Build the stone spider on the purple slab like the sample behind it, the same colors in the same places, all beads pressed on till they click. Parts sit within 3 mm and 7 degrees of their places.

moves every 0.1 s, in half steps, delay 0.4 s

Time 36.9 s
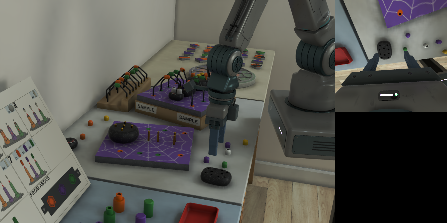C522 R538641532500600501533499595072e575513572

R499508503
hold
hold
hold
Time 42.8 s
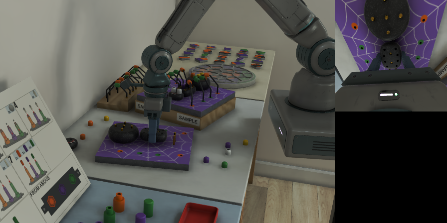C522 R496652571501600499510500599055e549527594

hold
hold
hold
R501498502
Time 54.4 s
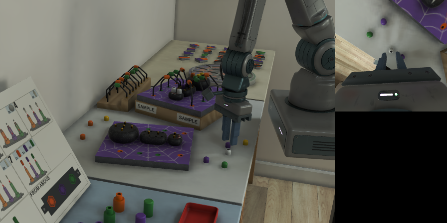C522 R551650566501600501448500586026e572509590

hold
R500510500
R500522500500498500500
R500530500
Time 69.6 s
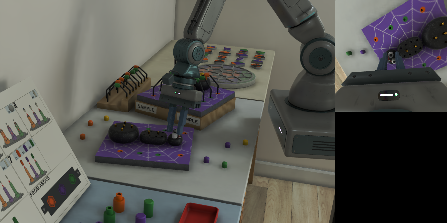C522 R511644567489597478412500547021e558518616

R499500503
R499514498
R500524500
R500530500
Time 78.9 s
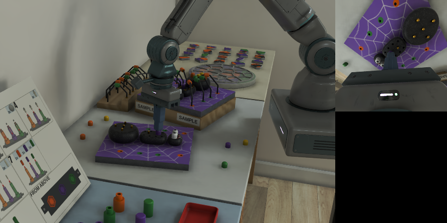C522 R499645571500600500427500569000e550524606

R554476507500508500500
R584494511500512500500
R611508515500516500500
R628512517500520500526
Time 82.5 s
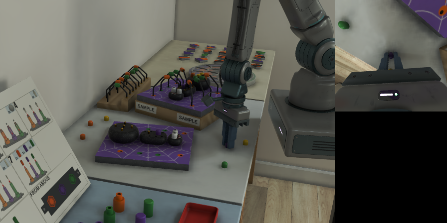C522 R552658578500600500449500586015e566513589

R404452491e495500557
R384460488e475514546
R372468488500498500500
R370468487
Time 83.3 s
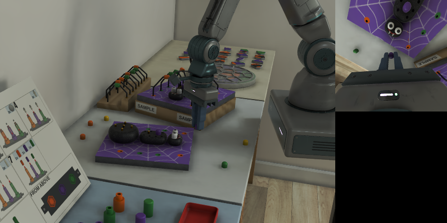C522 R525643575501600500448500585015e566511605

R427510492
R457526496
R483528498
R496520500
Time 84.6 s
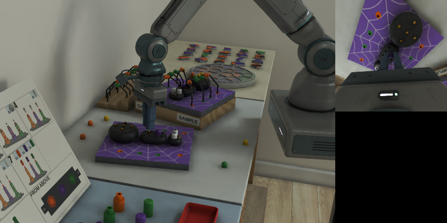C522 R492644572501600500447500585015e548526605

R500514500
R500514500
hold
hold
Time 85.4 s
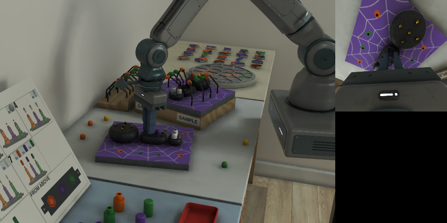C522 R493647572501600500447500585015e547528605

R500502500500500500506
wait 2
R501490502
R500472500
R500468500
hold
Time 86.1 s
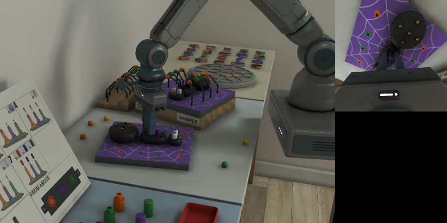C522 R493648572501600500447500585021e547528605

R501496502500500500479
hold
R501500502
hold
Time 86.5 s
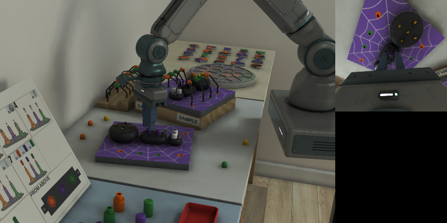C522 R493644572501600500447500585021e548526605

R500508500
R500518500
R500528500
R500532500
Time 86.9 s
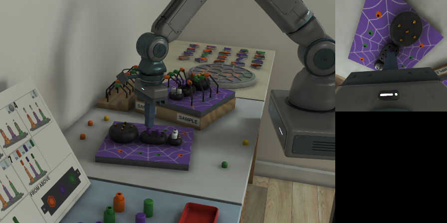C522 R493643572501600500447500585000e549525605

R500538500
R500538500
hold
hold
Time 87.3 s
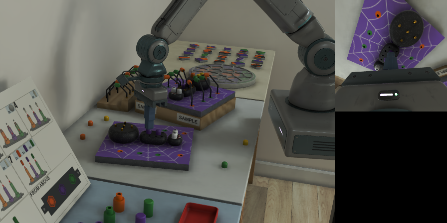C522 R493644572500600500447500585000e548526605

R500516500
R498498501
R493482508499504498500
R482470521500508500500
R463476550500516500500
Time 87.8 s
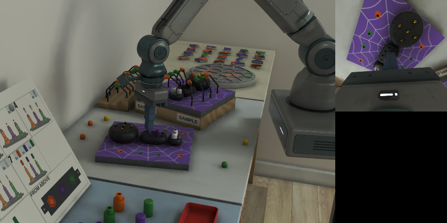C522 R493645572500600500447500585000e548526605

R443494575500524500500
R427510599500530500500
R416514610500534500526
R412516614500538500500e462552551
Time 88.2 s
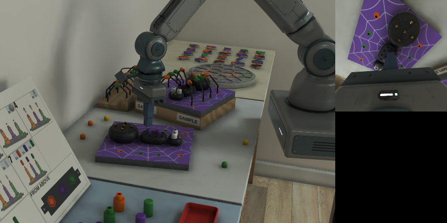C522 R491642574501600500449500586000e549525606

R414516613500538500500
R420516608501534502500
R427516595501530502500
R444524572501524502500
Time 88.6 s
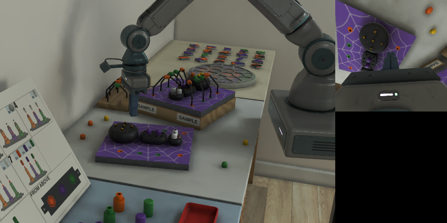C522 R478642591501600500466500594015e544531613

R462532551500516500500
R480530527500508500500
R491522509
R500514500
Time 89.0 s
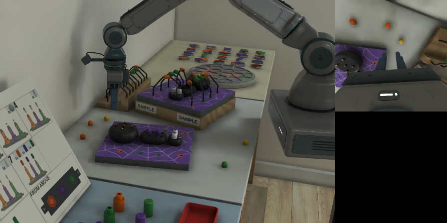C522 R461645612501600500490500599026e537543622

R501508497
R500504500
R500502500
hold
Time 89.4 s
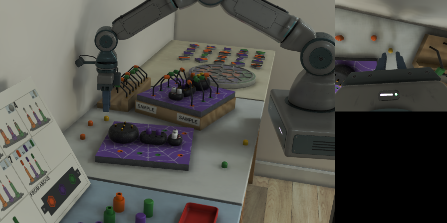C522 R456651619502600499498501600026e533550624

hold
R500510500
R499522498501500502500
R499532498
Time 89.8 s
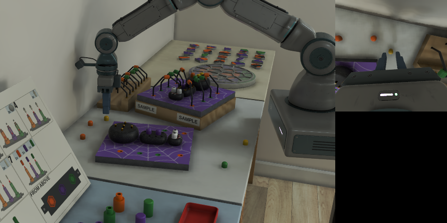C522 R456652619501600500498500600026e533551624

R499530498
R500522500
R500512500
R500506500
hold
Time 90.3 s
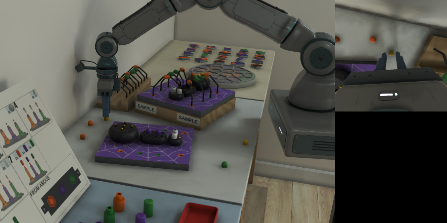C522 R456655619500600500498500600026e532552623

hold
R502500499500500500474
hold
hold
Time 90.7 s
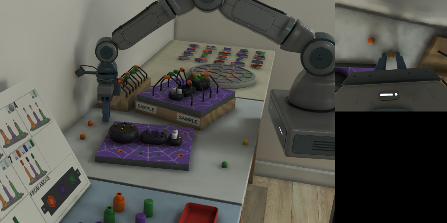C522 R456659619500600500498500600026e531554623

hold
hold
hold
R502482495500498500500
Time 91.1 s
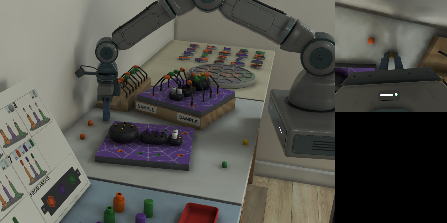C522 R456659619500600500498500600015e531554623

R506466485500494500500
R516454459500482500500
R527454433500470500500
R537452405500460500500
R542450390500454500500
R546450384500452500500
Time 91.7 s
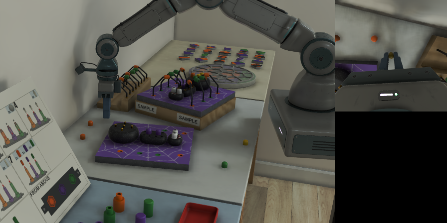C522 R457655617500600500495500600015e532552623

R545452386499452498500
R541456396499456498500e522468470
R536464407500460500500e517476473
R528486430500470500500
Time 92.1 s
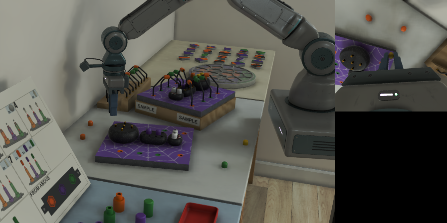C522 R464645598500600500467500594015e537542617

R520504453500480500500
R510520476
R502518492
R500512500500500500500
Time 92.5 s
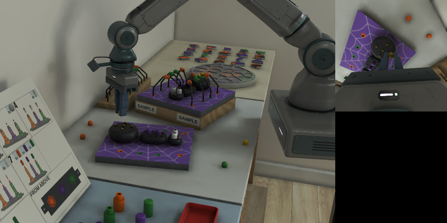C522 R472637578500600500441500581015e541534610

R498506501
hold
R500502500
hold
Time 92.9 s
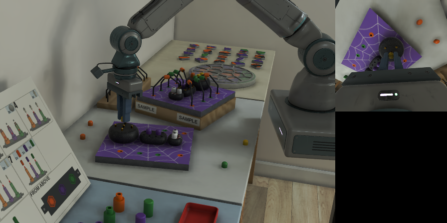C522 R474640573500600500436500577015e541535607

hold
hold
R501504502
R501508502
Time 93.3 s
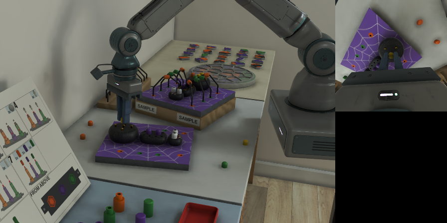C522 R474641573500600500436500577015e541535607

R501510502
R500510500
R500514500
R500514500
R500510500
hold
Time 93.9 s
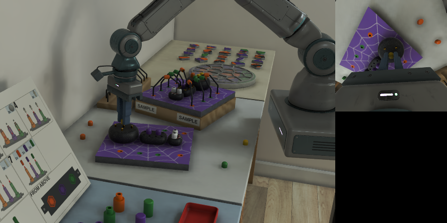C522 R474642574500600500436500577015e540536607

hold
hold
R500500500500500500510
R500500500500500500506
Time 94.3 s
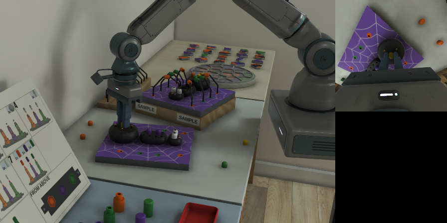C522 R474644574500600500436500577015e539537607

hold
hold
R501490502
R501474502
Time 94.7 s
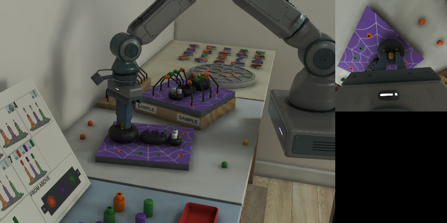C522 R474644574500600500436500577025e539537607

R500468500
R500482500499500498500
R500496500499500498479
hold
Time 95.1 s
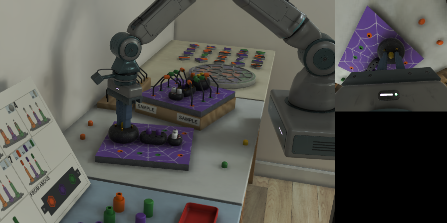C522 R474643574500600500436500577021e540536607

hold
hold
R498506501
R500518500
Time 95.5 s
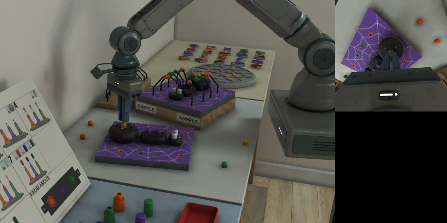C522 R474640574501600500436501577000e541535607

R500528500
R500532500
R500536500
R500538500
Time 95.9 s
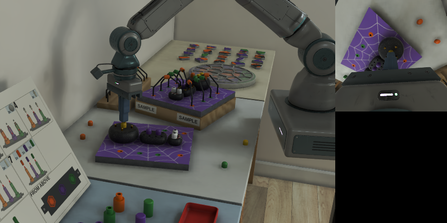C522 R474641574501600500436501577000e541535607

hold
hold
R500516500
R502496499
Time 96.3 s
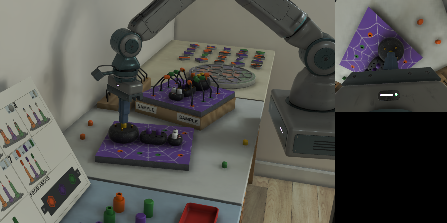C522 R474642574500600500436500577000e540536607

R510482501
R524470503502502499500
R554476507503506496500
R583492509503508494500
R610506513505510493500
R625510516507510492526
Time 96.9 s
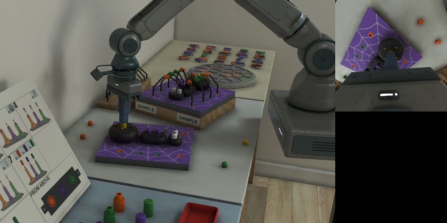C522 R475641574501600500436501577000e541535607

R634514515507510492500e550450500
R636514515506512490500
R637512516506512490500
R635512517506512490500
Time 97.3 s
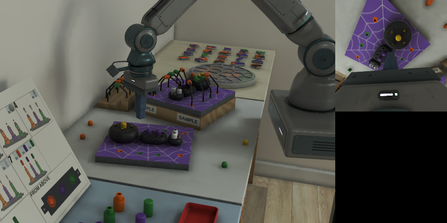C522 R489638575504600502440501580000e548526607

R636514515506512490500
R636514515505512488500
R633514514505510488500
R631512515505510488500
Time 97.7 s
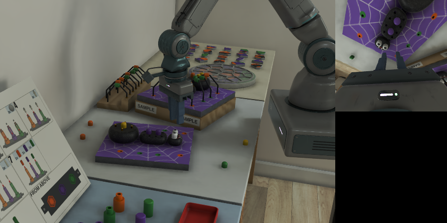C522 R516641579510599506447500585026e559516607

R621514513506510490500
R604516511504510491500
R573524508
R544528505500504496500
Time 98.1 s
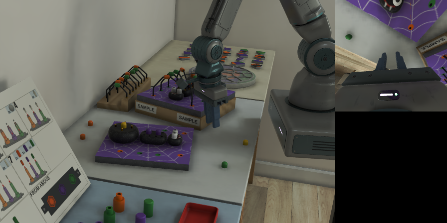C522 R543643582517598509453500588026e568510604

R520526503501502497500
R506520499
R500514500
hold
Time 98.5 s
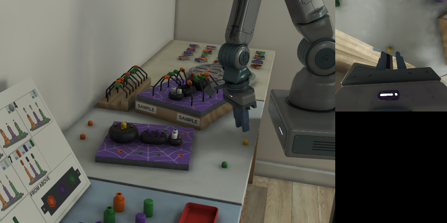C522 R564646584523597510459500591026e572508602

R498504501
hold
hold
hold
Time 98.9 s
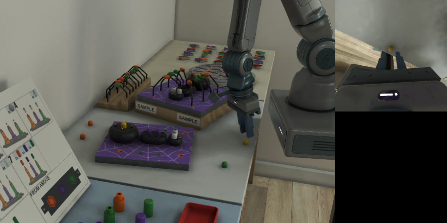C522 R567651585524596511460500592026e568510600

R500510500
R499520498
R499526498
R497526499
R500520500
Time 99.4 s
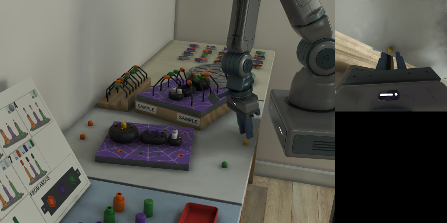C522 R566651585524596511460500592026e567510599

R500512500
R500504500
hold
hold
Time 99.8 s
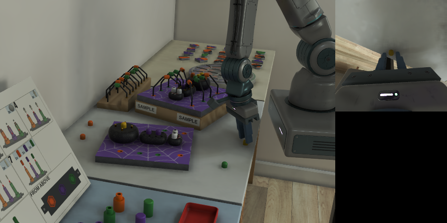C522 R566656585524596511460500591026e563514597

R500500500500500500474
hold
hold
hold
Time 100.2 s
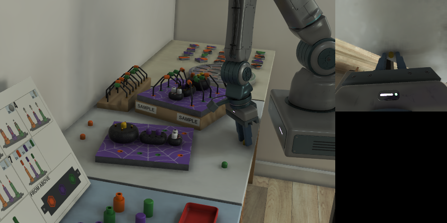C522 R566657585524596511460500592026e561515596

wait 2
R495482498
R483462498
R451452495500502500500
R418456492
R385464490500504500500e487508535
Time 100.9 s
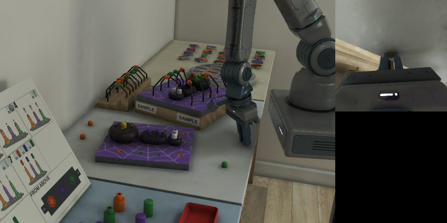C522 R566657585524596511460500592015e561515596

R368470488500504500500e471520527
R361472487500506500500
R360472486500506500500
R360472486
